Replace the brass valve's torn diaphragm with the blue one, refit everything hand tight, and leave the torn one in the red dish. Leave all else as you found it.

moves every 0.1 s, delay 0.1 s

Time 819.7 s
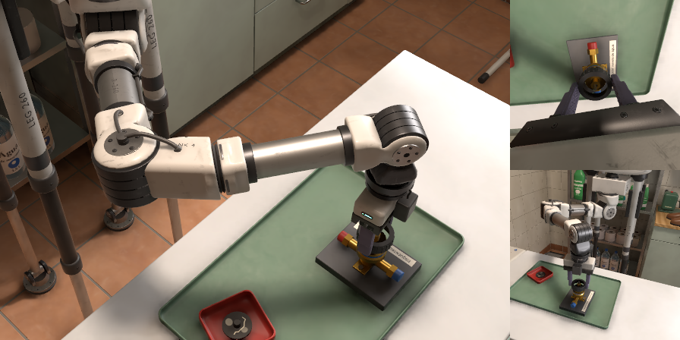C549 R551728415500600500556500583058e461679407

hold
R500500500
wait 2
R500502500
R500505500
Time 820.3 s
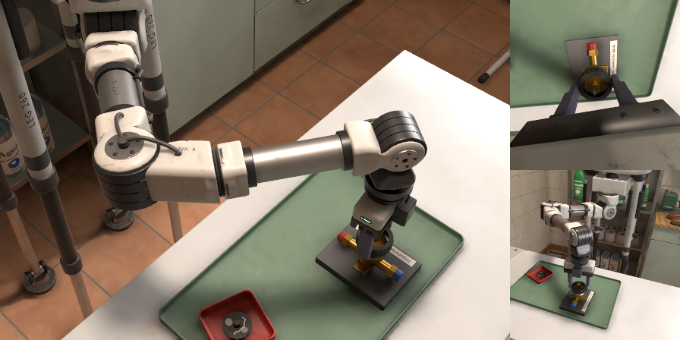C549 R551730415500600500556500583058e461680407

R500506500
R500505500
R500505500
R500506500
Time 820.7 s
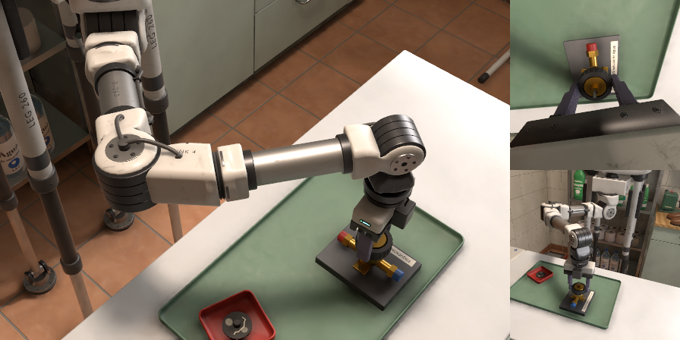C549 R551732415500600500556500583058e461681407

hold
hold
R500503500500523500500
R500503500500546500500
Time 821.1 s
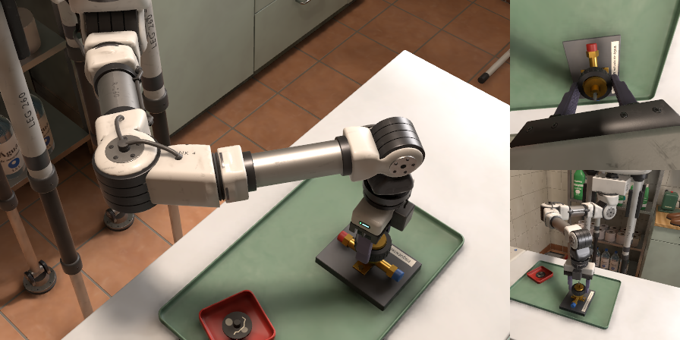C549 R551733415500600500556500583058e461681407

R500503500500555500500e501500500
R500503500500555500500
R500503500500556500500
R500503500500556500500
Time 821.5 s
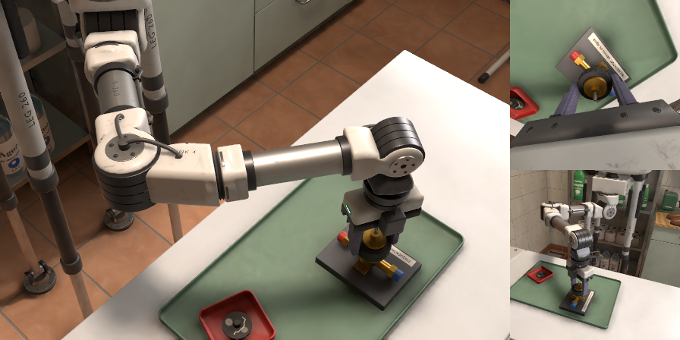C549 R551733415500600500597500524058e461680407

R500503500500556500500
R500503500500556500500
R500503500500556500500
R500503500500556500500e500500500
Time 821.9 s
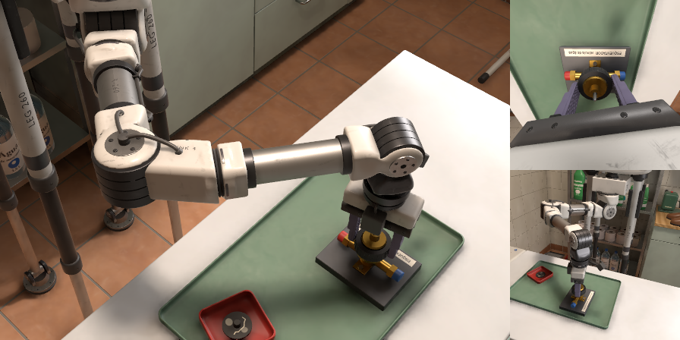C549 R551733415500600500583500445058e460678407

R500503500500556500500
R500503500500556500500
R500503500500556500500
R500503500500556500500
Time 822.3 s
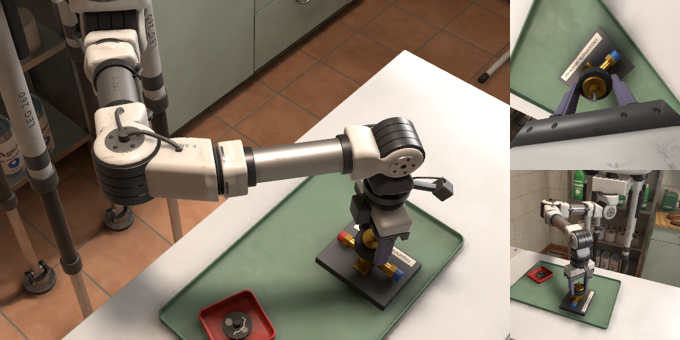C549 R551733415500600500516500401058e460677407

R500503500500557500500
R500503500500557500500
R500503500500556500500
R500503500500556500500
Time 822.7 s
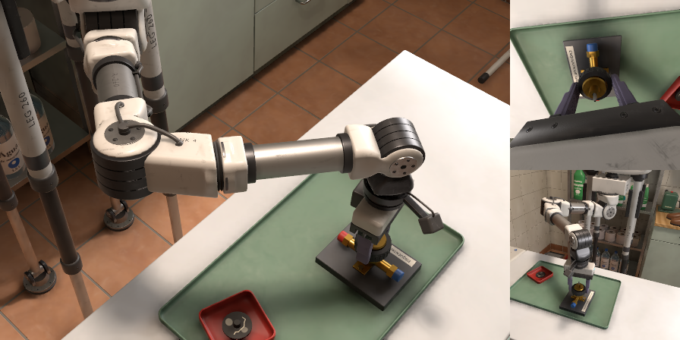C549 R551733415500600500437500422058e460674408

R500502500500556500500
R500502500500556500500e501496501
R500502500500556500500
R500502500500556500500
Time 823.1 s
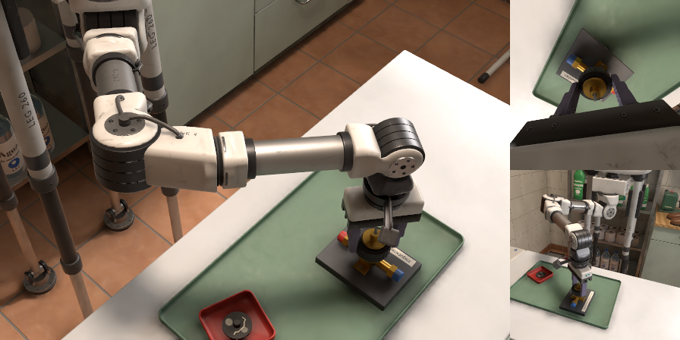C549 R551733415500600500400500493058e460672408

R500502500500556500500
R500502500500554500500
R500502500500540500500
R500502500500525500510
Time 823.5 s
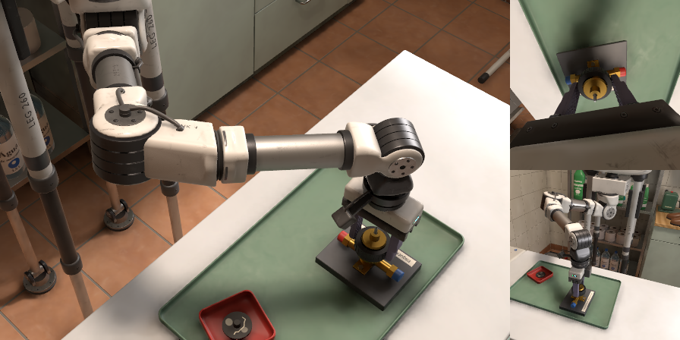C549 R551733415500600500427500568058e460668409

R500502500500513500509
R500502500500506500500
hold
hold
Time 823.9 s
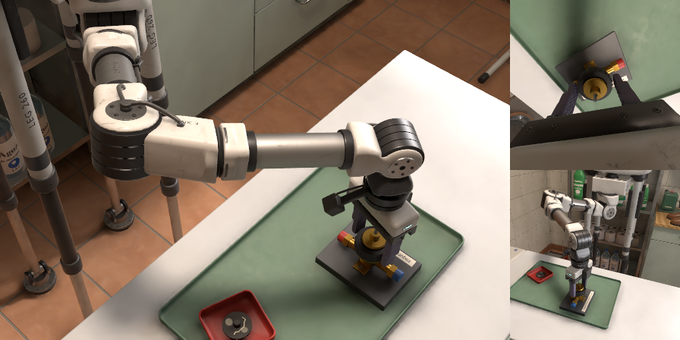C549 R551734415500600500446500584068e461667409

hold
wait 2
R500500500500478500500e500507498
R500500500500455500500
R500501499500446500500
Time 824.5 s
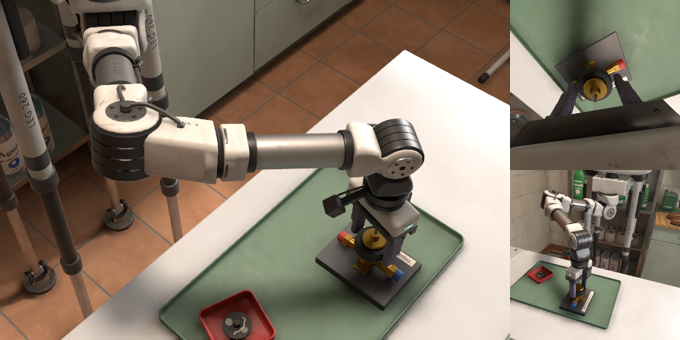C549 R551734415500600500436500577067e460668409

R500500500500445500500
R500500500500445500500
R500500500500445500500
R500500500500445500500
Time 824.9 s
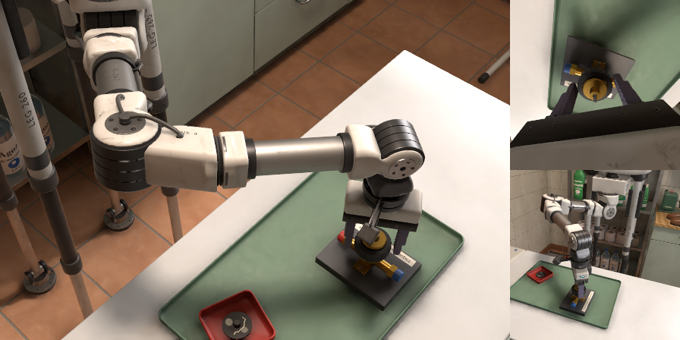C549 R551734415500600501400500506067e460672408

R500500500500445500500
R500500500499445500500
R500500500500445500500
R500500500500445500500
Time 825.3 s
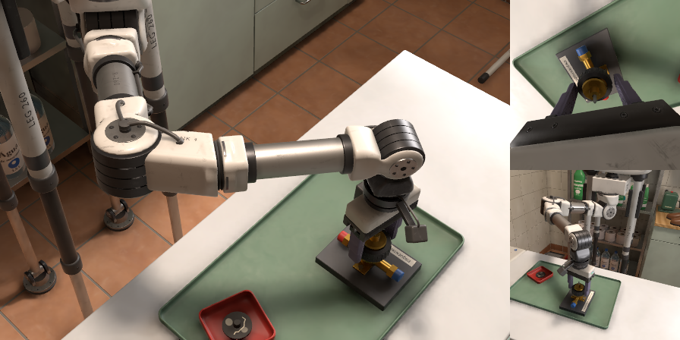C549 R551734415500600500428500431067e460674408

R500500500500445500500
R500500500500446500500e501508499
R500500500500446500500
R500501500500445500500
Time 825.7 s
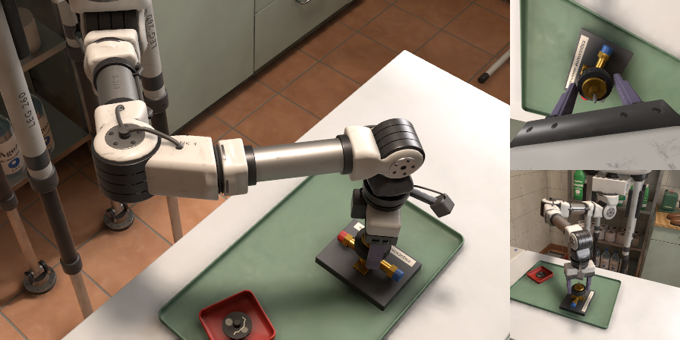C549 R551734415500600500501500400067e460677407

R500500500500445500500
R500500500500445500500
R500500500500445500500
R500500500500445500500
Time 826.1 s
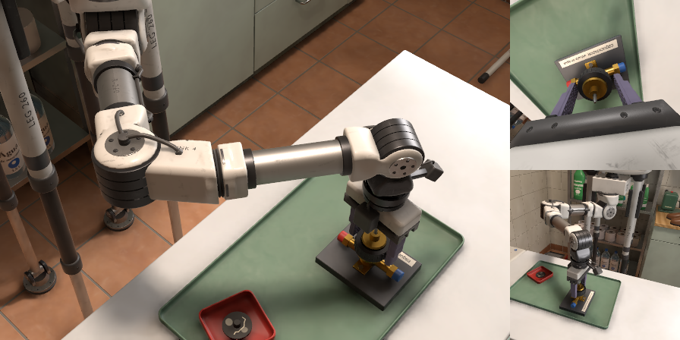C549 R551734415500600500574500433067e460679407

R500500500500445500500
R500500500500445501500
R500500500500445501500
R500500500500445500500
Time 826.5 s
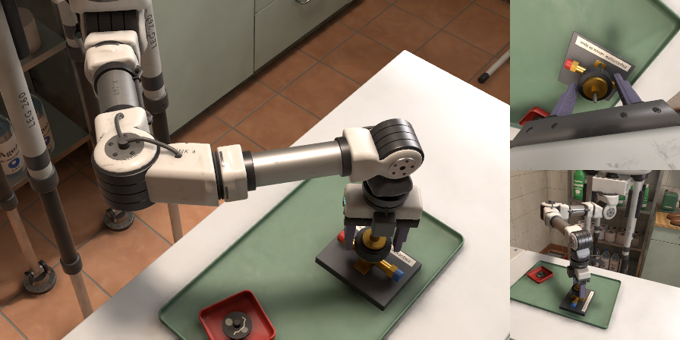C549 R551734415500600500600500509067e460680407

R500500500500448500500
R500500500500461500500
R500500500500476500460
R500500500500488500460e501504500
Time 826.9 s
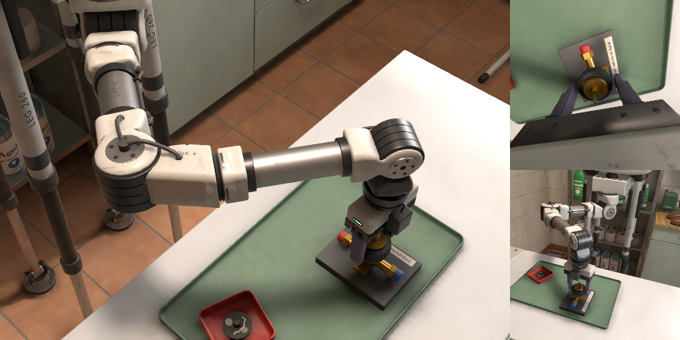C549 R551734415500600500569500573067e460681407

R500500500500495500460
R500500500500498500500
R500500500
R500500500500500500460
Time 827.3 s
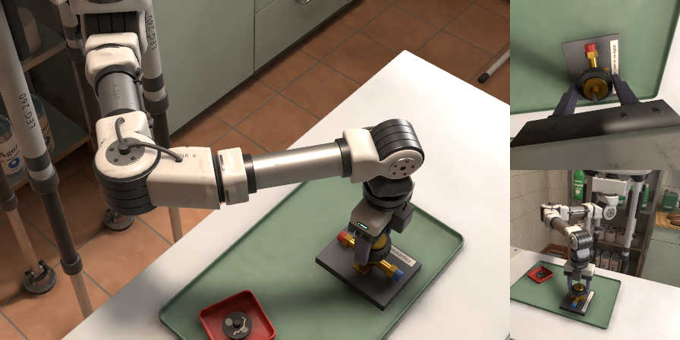C549 R551734415500600500559500581058e461682407

R500500500500500500490
R500500500500500500490
R500500500500500500490
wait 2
R500500500500523500500
R500500500500546500500
R500500500500554500500
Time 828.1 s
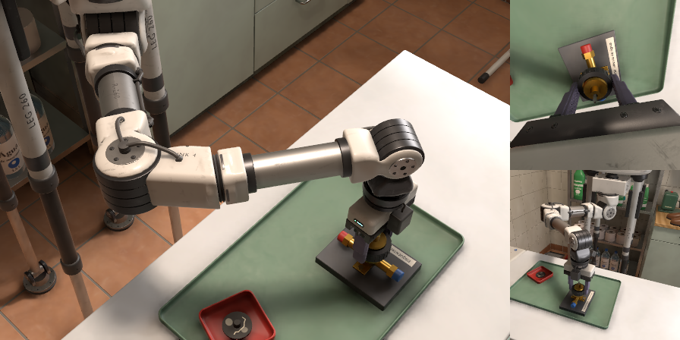C549 R551734415500600500576500565057e461682407

R500500500500555500500
R500500500500555500500
R500500500500555500500
R500500500500555500500e501499500
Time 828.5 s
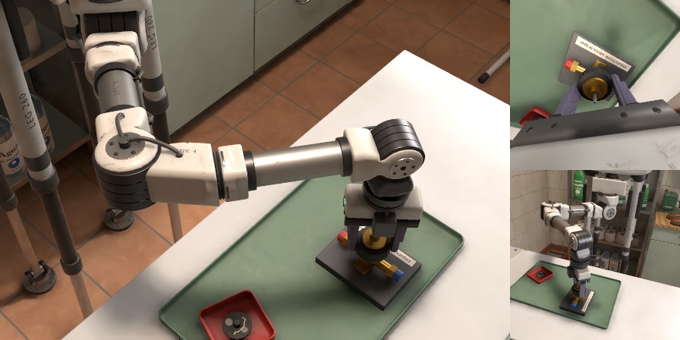C549 R551734415500600500599500489057e461680407

R500500500500555500500
R500500500500555500500
R500500500500555500500
R500500500499555500500
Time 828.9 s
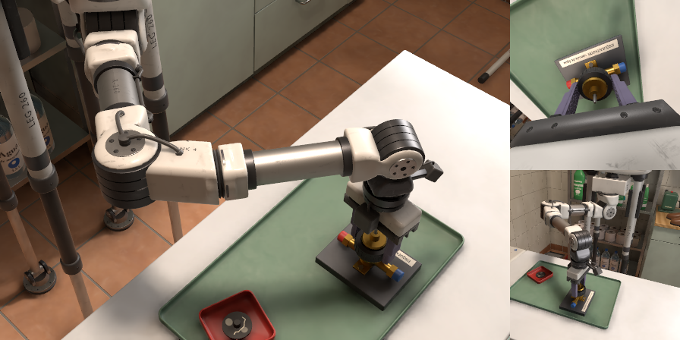C549 R551734415500600500559500420057e461679407

R500500500499555500500
R500500500500555500500
R500500500500555500500
R500500500499555500500e499499500
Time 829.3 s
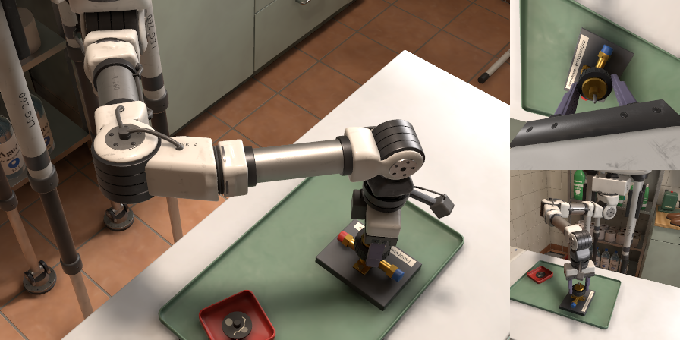C549 R551734415500600500481500402057e460676407

R500500500499555500500
R500500500500555500500
R500500500499555500500
R500500500499555500500
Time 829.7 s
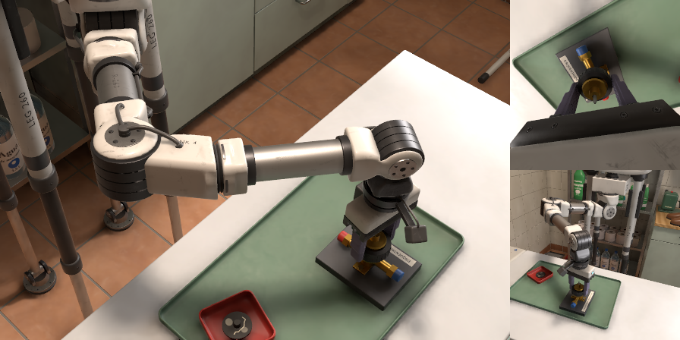C549 R551734415500600501415500447057e460675408

R500500500500555500500
R500500500500555500500
R500500500500555500500
R500500500500555500500
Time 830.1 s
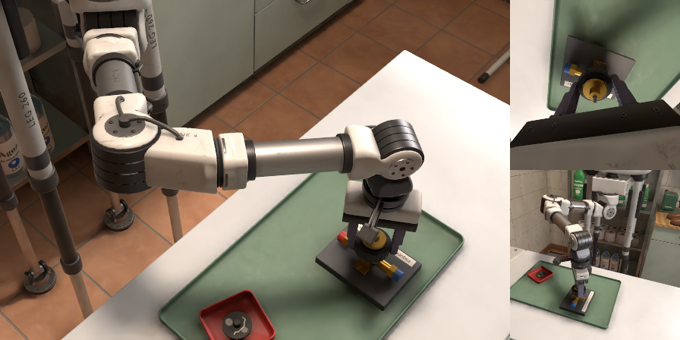C549 R551734415500600500403500526057e460672408

R500500500500552500500
R500500500500539500500
R500500500500525500510
R500500500500513500500
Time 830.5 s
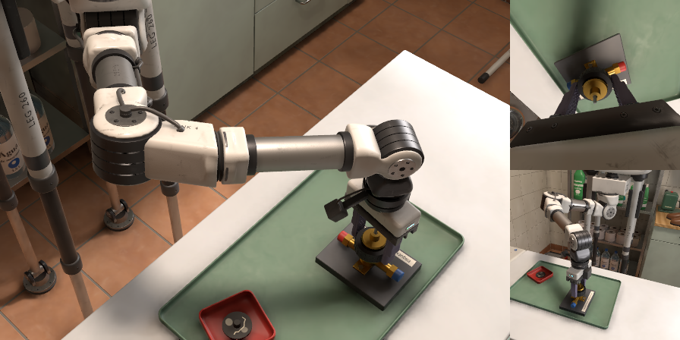C549 R551734415500600500440500580057e460669409

R500500500500505500500
R500499500500502500500
hold
hold
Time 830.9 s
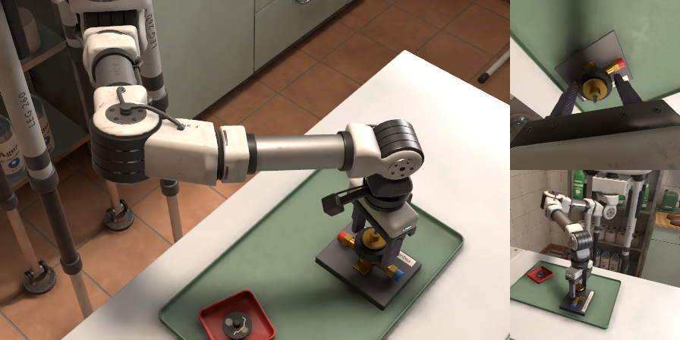C549 R551734415500600500447500585067e460668409

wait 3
R500501500500477500500
R500501500500454500500
R500500500500446500500
R500500500500445500500
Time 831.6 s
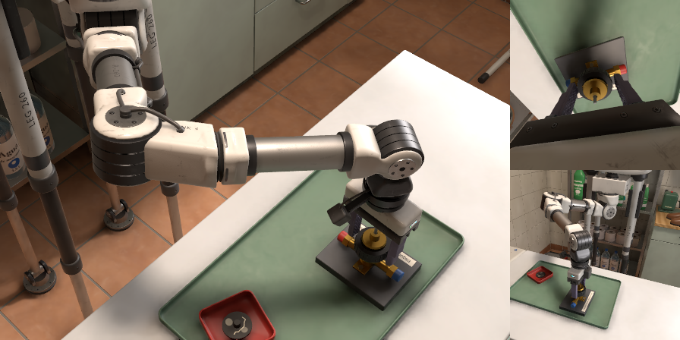C549 R551734415500600500422500563067e460669409

R500500500500445500500e500510498
R500500500500445500500
R500500500500445500500
R500500499499445500500
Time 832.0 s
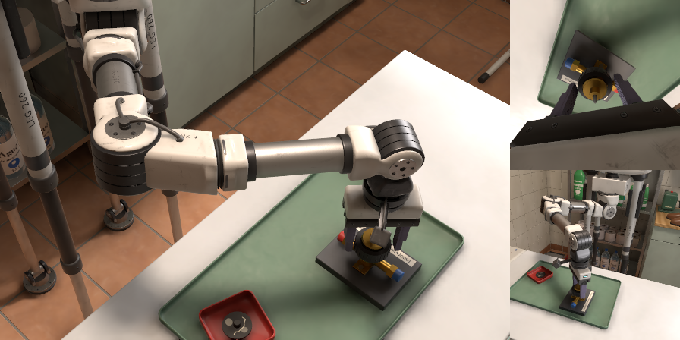C549 R551734415500600501401500485067e460673408

R500500500500445500500
R500500501500445500500
R500500500500445500500
R500500500500445500500
